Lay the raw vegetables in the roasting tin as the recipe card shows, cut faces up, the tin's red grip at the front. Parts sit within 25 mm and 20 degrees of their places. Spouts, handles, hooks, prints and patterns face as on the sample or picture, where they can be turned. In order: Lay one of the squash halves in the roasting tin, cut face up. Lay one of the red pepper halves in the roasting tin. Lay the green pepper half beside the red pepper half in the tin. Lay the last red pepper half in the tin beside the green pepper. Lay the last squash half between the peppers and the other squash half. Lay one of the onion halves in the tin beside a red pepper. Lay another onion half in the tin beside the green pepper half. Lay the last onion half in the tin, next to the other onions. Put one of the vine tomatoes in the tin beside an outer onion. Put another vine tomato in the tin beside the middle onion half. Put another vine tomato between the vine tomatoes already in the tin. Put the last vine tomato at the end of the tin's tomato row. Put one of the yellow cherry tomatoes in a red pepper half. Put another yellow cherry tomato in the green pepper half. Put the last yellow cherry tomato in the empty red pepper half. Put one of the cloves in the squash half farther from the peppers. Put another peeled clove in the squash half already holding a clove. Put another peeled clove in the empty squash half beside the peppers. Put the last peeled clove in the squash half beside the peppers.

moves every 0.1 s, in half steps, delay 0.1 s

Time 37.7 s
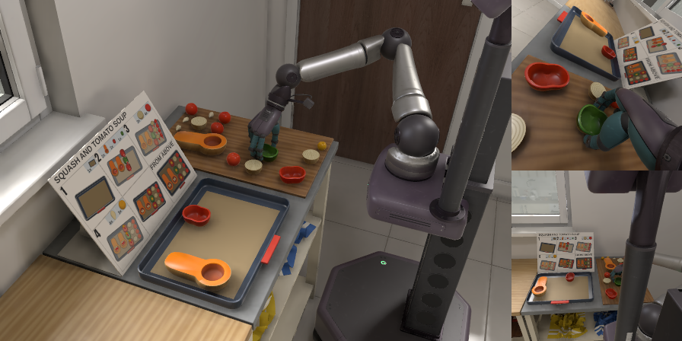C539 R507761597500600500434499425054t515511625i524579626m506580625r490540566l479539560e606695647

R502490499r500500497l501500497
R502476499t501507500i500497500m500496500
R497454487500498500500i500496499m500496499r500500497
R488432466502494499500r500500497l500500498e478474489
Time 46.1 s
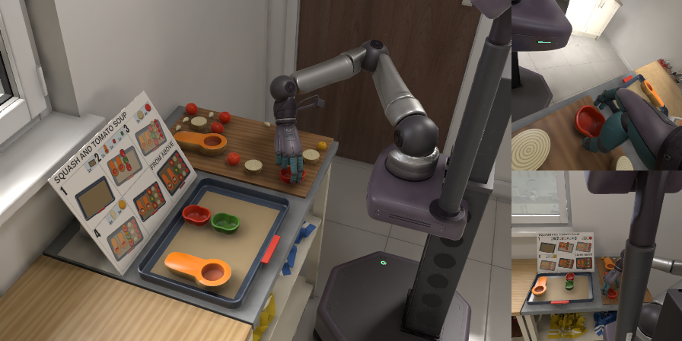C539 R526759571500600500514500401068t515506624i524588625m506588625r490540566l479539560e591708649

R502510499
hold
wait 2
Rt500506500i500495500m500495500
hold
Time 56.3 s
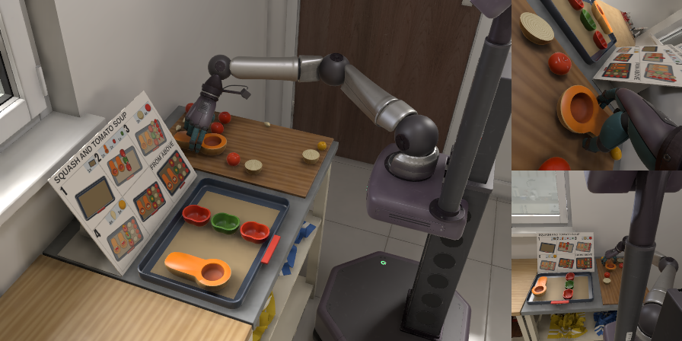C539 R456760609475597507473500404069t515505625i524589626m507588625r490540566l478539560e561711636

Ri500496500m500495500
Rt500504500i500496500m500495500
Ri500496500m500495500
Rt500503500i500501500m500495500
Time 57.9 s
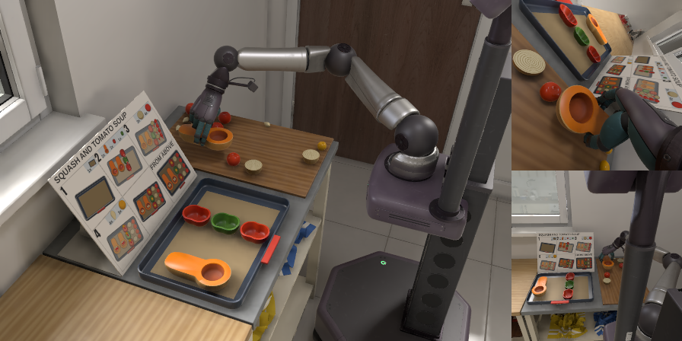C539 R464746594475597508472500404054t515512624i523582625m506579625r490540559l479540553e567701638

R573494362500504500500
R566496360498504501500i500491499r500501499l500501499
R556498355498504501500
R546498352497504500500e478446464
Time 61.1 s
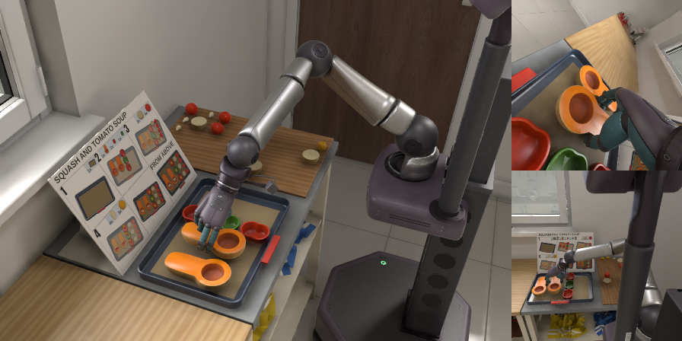C539 R472759501477597510463500407054t514512624i524582625m507579625r490543556l478542551e538680593

hold
R503506500
hold
hold
Rt502516498
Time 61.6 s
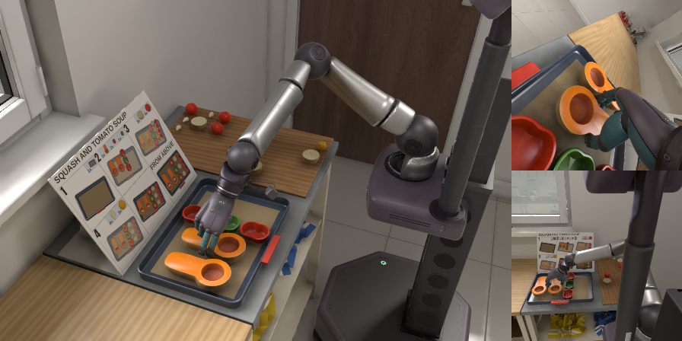C539 R472762501476597510463500407054t514512624i524581625m507579625r490543556l478542551e538681592

R501498502t501512499i499494500m499494499
Rt500504500i500498500m500498500
Rt499499500i500501500m500501500
Rt499497500i500503500m500503500
Rt500497500i500504500m500504500
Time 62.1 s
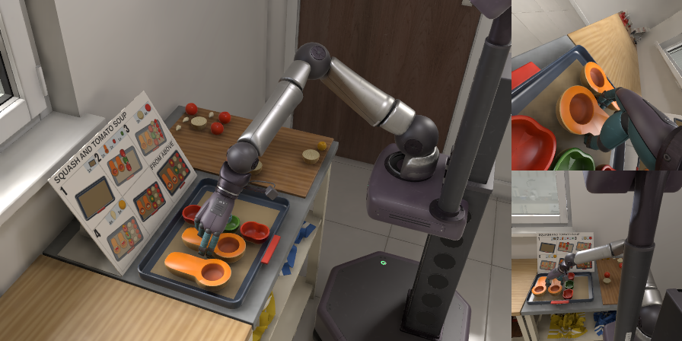C539 R472762501476597510463500407057t514510624i524583625m507580625r490543556l478542551e537681592

Rt500498500
Rt500499500i500501500m500503500r500499501l500499501
Rt501500500r500500503
R503496500m499502500r500499504l501498505
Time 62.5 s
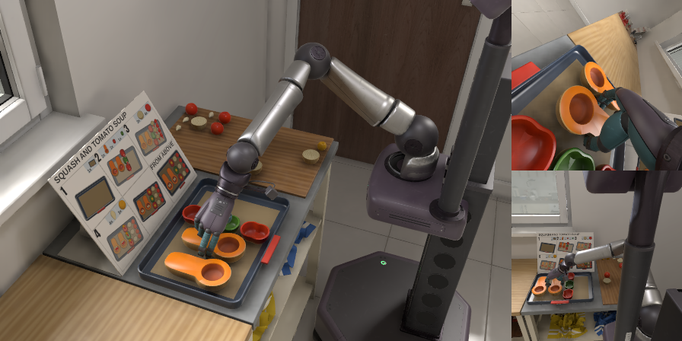C539 R471762501476597510463500407062t514508624i524586625m507584625r490542557l478542551e537681592

R503484500m499501500r500498507l501499504
R503468500l501499506e505494506
R503444503500500503500r500499504e510488510
R503428503r500500502l501499503
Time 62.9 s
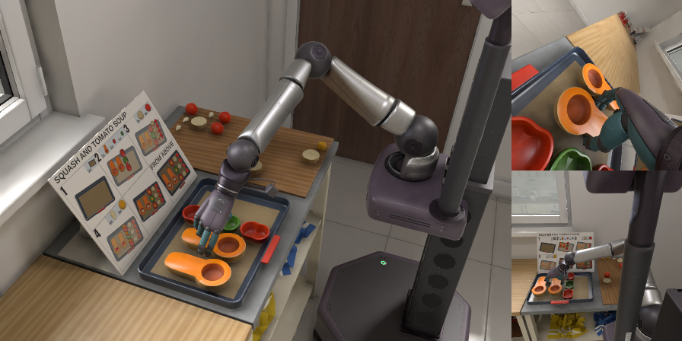C539 R472757501476597510463500407063t515508624i524585625m506585625r490540564l479540557e538680593

R501430502r500500502l500500502
R503444500l500500501
R503466500l500500501
hold
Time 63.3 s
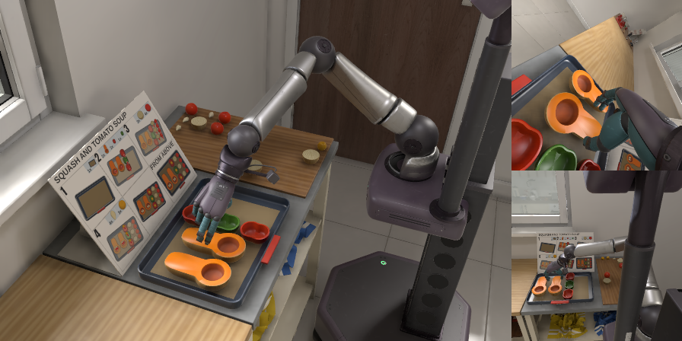C539 R472747501475596510463500407063t515508624i524585625m506585625r490540566l478539559e541677594

hold
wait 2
Rt501498501i499503501m500495499
Rt500492501i496510501m499479490
Rt500485500i494514500m499465472
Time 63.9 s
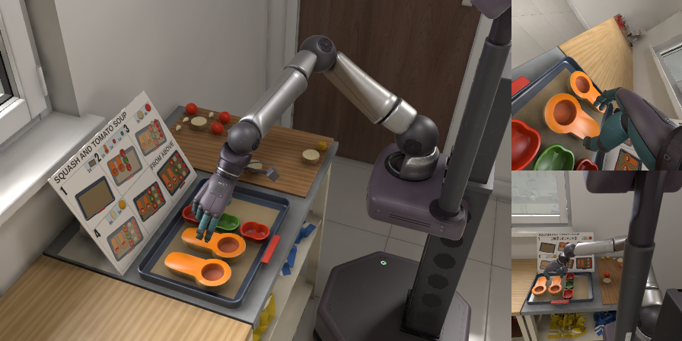C539 R472747501475596510463500407063t515507625i524586625m506585625r490540566l478539559e541676594

Rt500483498i494516498m500466457
Ri495510498m502479464
Ri497505498
Rm500498493
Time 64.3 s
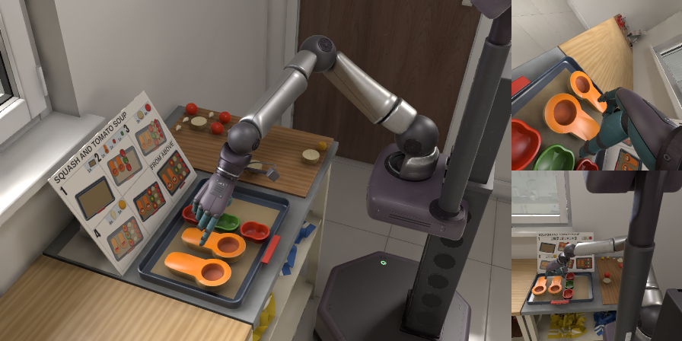C539 R472747501475596510463500407070t515490624i517604624m506545584r490540566l478539559e541676594

Rm500500495
R503498503t500505501i499495500m500500496
R506498516499506498500t500511501i499489500
R510498534499514498500t500515501
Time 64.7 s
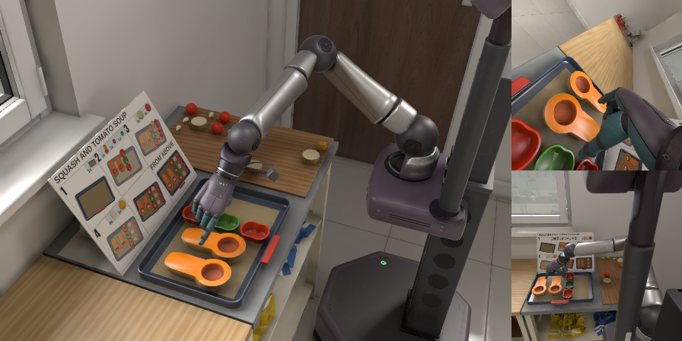C539 R472747501475596510463500407068t515489623i515600626m506544575r490540566l478539559e541676594

R515498565499528496500t500513500
R520496593499540496500t500504500i500501499e560444528
R523496619498552494500t500511500i501490500m500500498r500500499l500500499e577432530
R522498633496558495500t500503500i500495500m500500499r500500501l501500500
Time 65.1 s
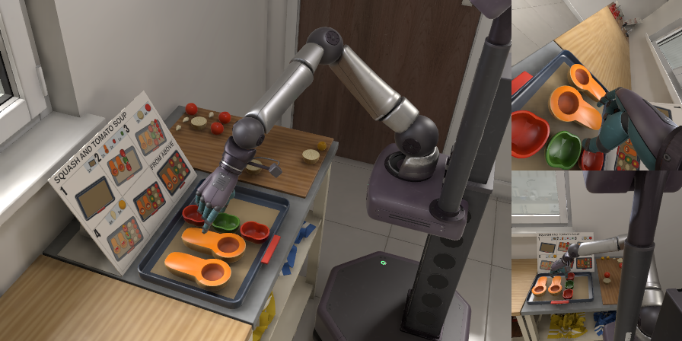C539 R474747513480597513447500415048t515504624i515591625m506543575r490540566l478539559e550667599

R519498642495562494500t501512500i501489500m500500499r500500499l501500499
R513498645493564495500t500498500i500502500m500500501r500500501l500500501
R508498647493564495500t500498500e577448501
R503498648493564495500l500500501e566458498
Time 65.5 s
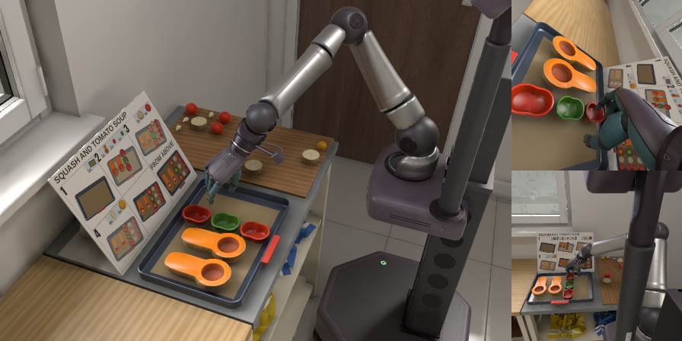C539 R477747537488598515420500440037t515511625i515583625m506543574r490540566l479539559e566655600

R498498647493564495500e554468497
R495498647493566498500e543472493
R489498647493566498500
R485498648493566498500
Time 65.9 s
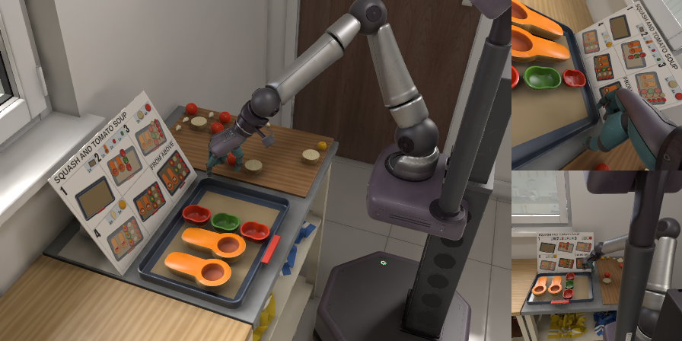C539 R477747559495599514405500470041t515508625i515586625m506543574r490540567l479539560e573651600

R478498646492566499500
R472498645493566501500
R468498643494566502500e485512507
R465498643494564502500
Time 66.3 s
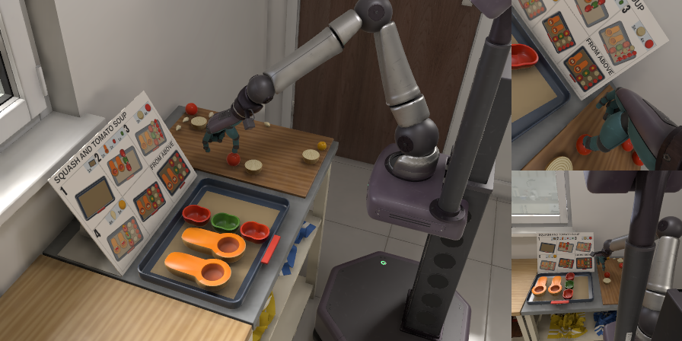C539 R474747584501600509400500509042t515508625i515586625m506543574r490540567l479539560e575650599

R460498643494564502500
R456498641493564504500
R449498636494564505500
R446500633494562505500
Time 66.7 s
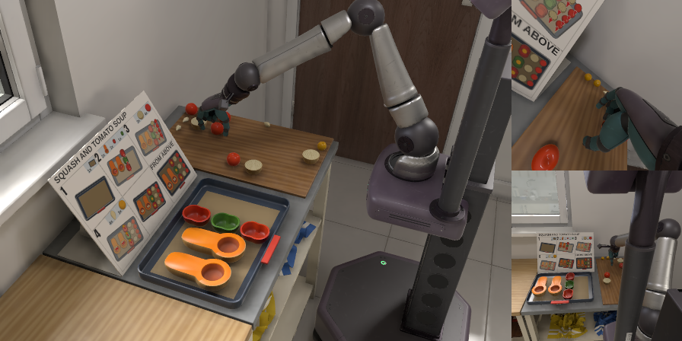C539 R466747612502600503414500550042t515508625i515586625m506543574r490540567l479539560e568656603

R446502623497554505500e441556523
R449506610498546504500
R461510584500530503500
R472512557500518503500
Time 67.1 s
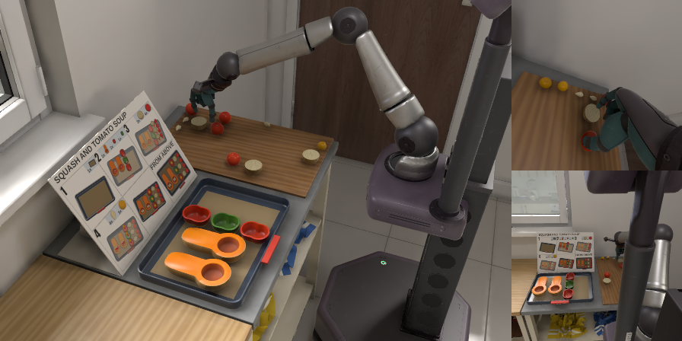C539 R456747633501600500434500575042t515508625i515586625m506543574r490540567l479539560e559665607

R486508530
R495504512501504502500
hold
hold
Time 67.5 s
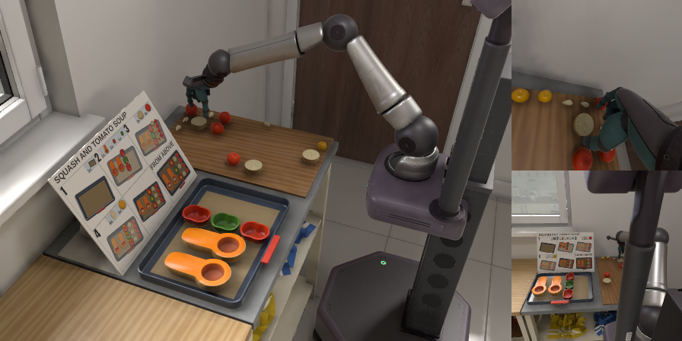C539 R453749638500600500438500578042t515508625i515586625m506543574r490540567l479539560e556668608

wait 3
R502498499
R502498496
hold
hold
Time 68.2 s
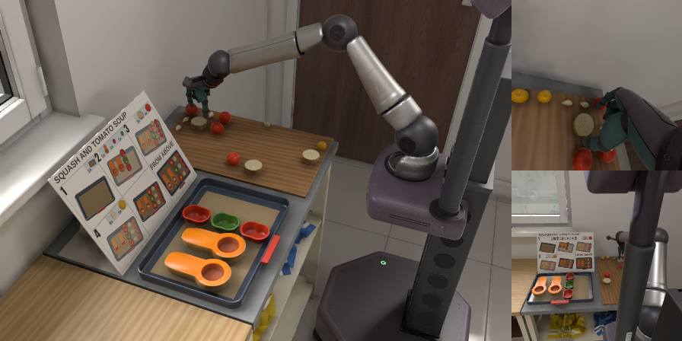C539 R453749638500600500438500579042t515508625i515586625m506543574r490540567l479539560e556668607

hold
hold
R501514502
R503530503
R504546502
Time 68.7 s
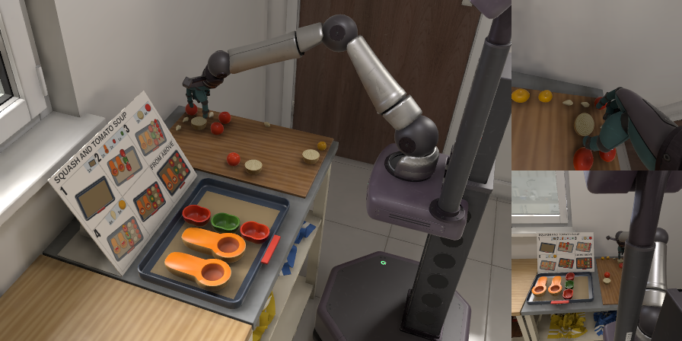C539 R453750638500600500438500579042t515508625i515586625m506543574r490540567l479539560e556668607

R503550500
R503544500
R502536499
R503522500
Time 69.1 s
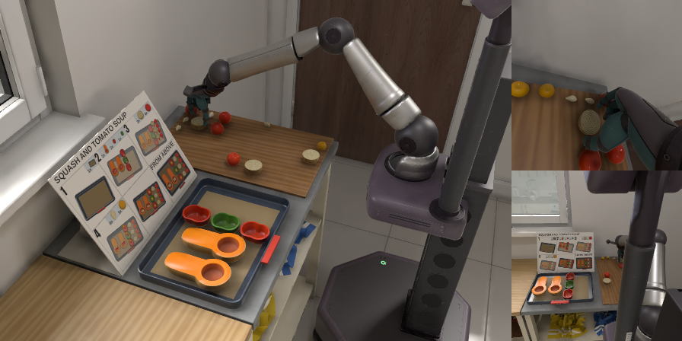C539 R453759638500600500438500579042t515508625i515586625m506543574r490540567l479539560e553671608

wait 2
R502498499
hold
Rt500505500i500495500
hold
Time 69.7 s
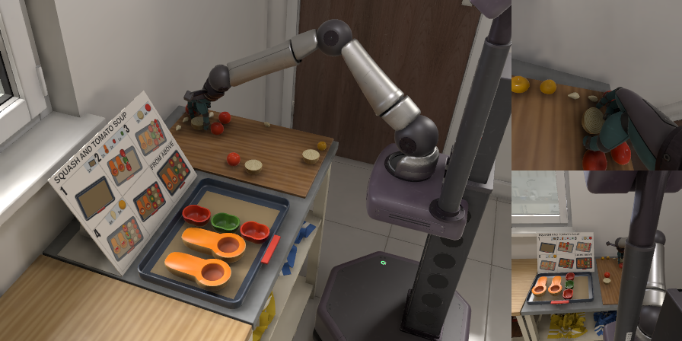C539 R453761638500600500438500579041t515509625i515585625m506543574r490540567l479539560e553671608

Ri500495500
Rt500504500i500495500
Ri500495500
Rt500503500i500495500
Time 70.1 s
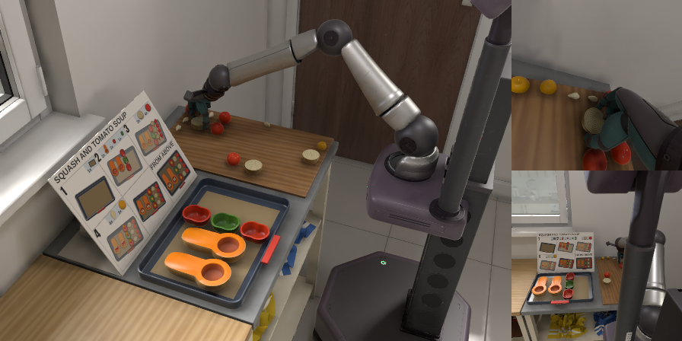C539 R453761638500600500438500579033t515514625i515579625m506543574r490540567l479539560e553671608

Rt500499500i500499500
Rt500504499i500496499m500500499r500500498l500500499
R503496500t500505499i500495499m500500497r500500497l501500497
R503482500t500507499i500494499
R502464496m500500497r500500497e511492504
R504440476m500500497r500500497l500500498
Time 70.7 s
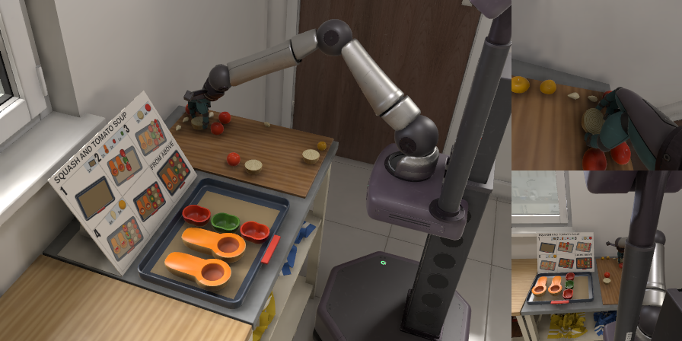C539 R454760638500600500438500579031t515514624i515577625m506543572r490540564l479539558e553671608

R508426450i501494500m500500497l500500498
R514434410m500500497r500500497l500500498
R518450381
R519474360m500501498r500501498l500501499e508458444
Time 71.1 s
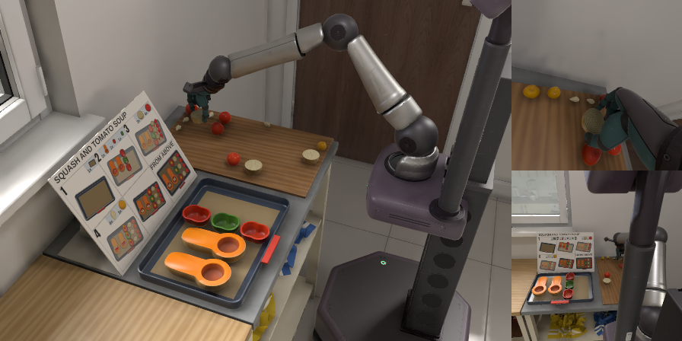C539 R454749631499600500438499579030t515515624i515577625m506543568r490540561l479539555e557665604

R521486356499500498500
R519496354
R521498353
R521498353
